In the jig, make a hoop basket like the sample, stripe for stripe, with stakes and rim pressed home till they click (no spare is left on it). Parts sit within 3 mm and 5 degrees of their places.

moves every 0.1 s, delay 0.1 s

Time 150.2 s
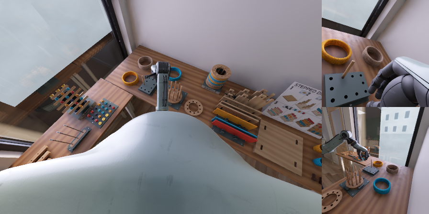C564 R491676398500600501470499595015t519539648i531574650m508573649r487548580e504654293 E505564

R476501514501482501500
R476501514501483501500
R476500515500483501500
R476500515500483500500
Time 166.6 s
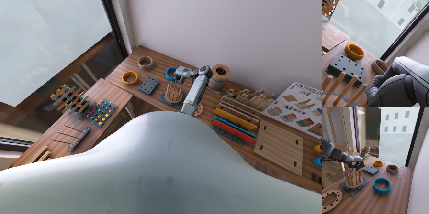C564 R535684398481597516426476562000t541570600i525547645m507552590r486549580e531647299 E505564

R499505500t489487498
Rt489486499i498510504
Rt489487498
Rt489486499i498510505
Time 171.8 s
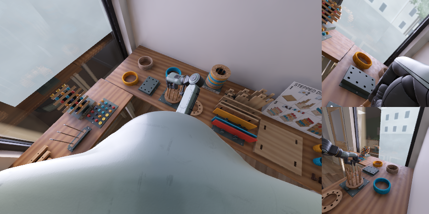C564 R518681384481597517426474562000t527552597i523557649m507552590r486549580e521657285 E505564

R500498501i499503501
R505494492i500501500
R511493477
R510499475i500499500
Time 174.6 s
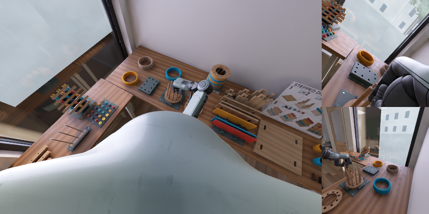C564 R530681372481597517426474562000t527552597i523558649m507552590r486549580e523658278 E505564

R499517502
R499512502i500501500
R499501502
R506494503
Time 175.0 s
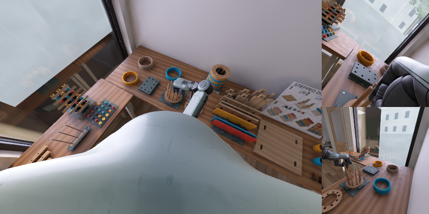C564 R530681372481597517426475562000t527553597i523558649m507552590r486549580e523658278 E505564

R521493504
R526497503
R516503501
R504508500
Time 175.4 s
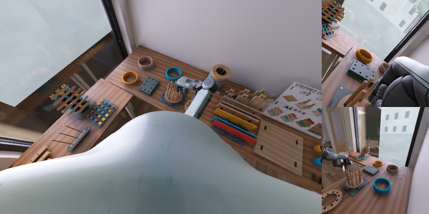C564 R537680372481597516426476562000t527552597i523557649m507552590r486549580e527656281 E505564

R499510500
R499511500
R500514500i500501500
R500516500
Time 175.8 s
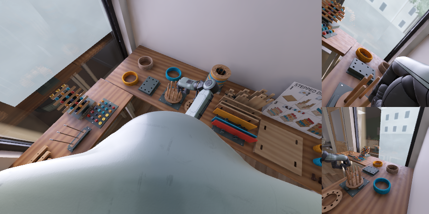C564 R538681373481597517426475562000t527552597i523557649m507552590r486549580e528656281 E505564

hold
hold
R499505501
R501495502
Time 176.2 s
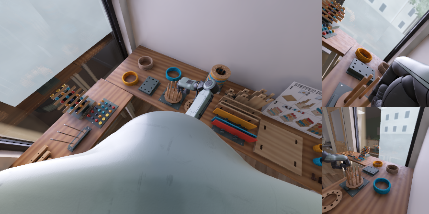C564 R538681373481597517426475562000t527552597i523557649m507552590r486549580e528656281 E505564

R511493512i499502501
R521494519i499503501
R516501513i500502501
R505507504i500501500
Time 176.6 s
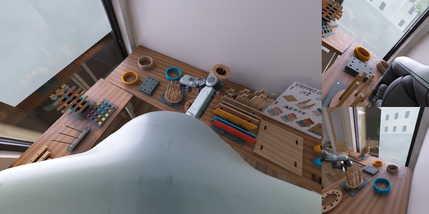C564 R544679378481597515426476562000t527553597i523558649m507552590r486549580e532653286 E505564

R499510500i500499500
R499510500
R499513499i500501501
R500515500i500501500
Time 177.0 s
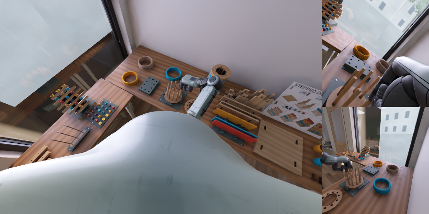C564 R544682379482597516426475562000t527553597i523557649m507552590r486549580e532653287 E505564

R500515500
hold
Ri499502501
hold
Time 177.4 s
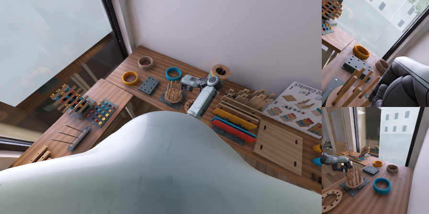C564 R544682379482597517426475562000t527552597i523556649m507552590r486549580e532653287 E505564

R500513499
R499503500
R500494503
R503492517
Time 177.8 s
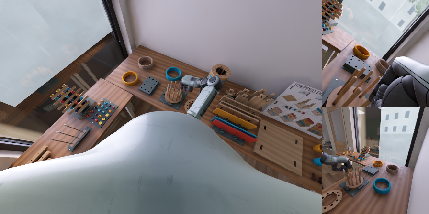C564 R544681378482597516426476562000t527553597i523558649m507552590r486549580e532653287 E505564

R505494527
R504501519i500499500
R502507506
R500510501
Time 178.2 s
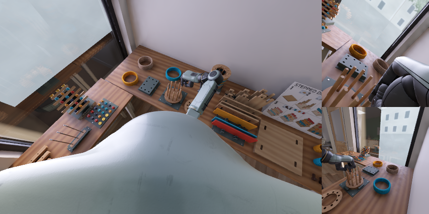C564 R546680386481597515426476562000t527553597i523558649m507552590r486549580e535649292 E505564

R499510499
R499512499
R500515500
R500515500
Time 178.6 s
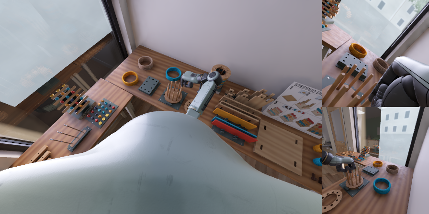C564 R546682387482597517426475562000t527553597i523557649m507552590r486549580e535649293 E505564

hold
hold
R500506500
R499496501
R496482508
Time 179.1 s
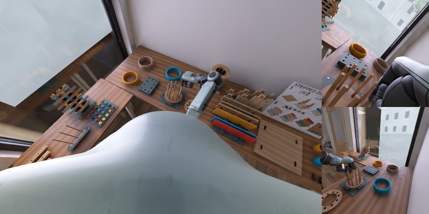C564 R546681387482597516426476562000t527553597i523558649m507552590r486549580e535649293 E505564

R493469515
R491474516
R492486515
R496496509
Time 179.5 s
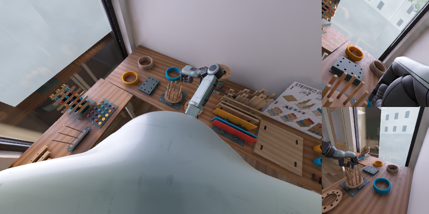C564 R543671392482597515426476563000t527553597i523558649m507552590r486549580e536645299 E505564

R500499504
hold
hold
hold
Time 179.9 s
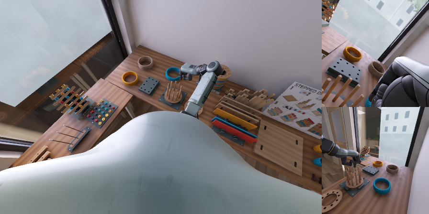C564 R542671394482597515426476562000t527553597i523558649m507552590r486549580e536645299 E505564

hold
R500517500
R499532500
R499527500
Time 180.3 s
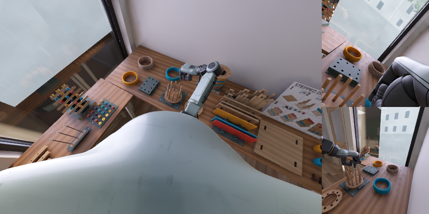C564 R542676394482597515426476563000t527553597i523558649m507552590r486549580e535646298 E505564

R500515500
R500510500
R500510499
R500514499
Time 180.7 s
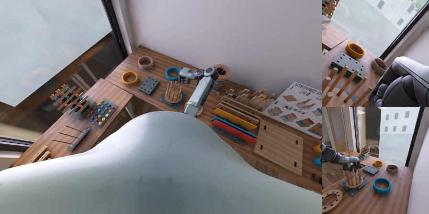C564 R542681395482597516426475562000t527553597i523557649m507552590r486549580e535646298 E505564

R500516500
R500516500i500499500
hold
R500516499
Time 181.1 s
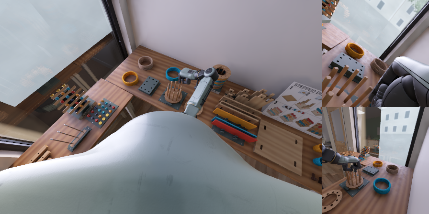C564 R542682396481597517426475562000t527553597i523557649m507552590r486549580e535646299 E505564

hold
R500514499
R500505499
R497495501
